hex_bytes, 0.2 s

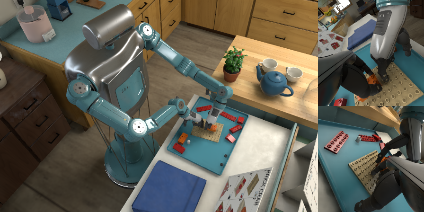R 125 1283 874, -5 100 1, 99 5 -12, 55, tips 15 0 124, 16 96 125, 6 43 74. L 198 1260 856, -18 98 7, 37 0 93, 14, tips 17 -26 124, 15 -66 125, 7 -45 63. Base. Camera 2130, -4 78 62, 100 6 0

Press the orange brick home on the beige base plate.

8067D475380080080069F8008008007F47F58098008008007FE7FB806800800800FFF800800800800800800800800800800800800
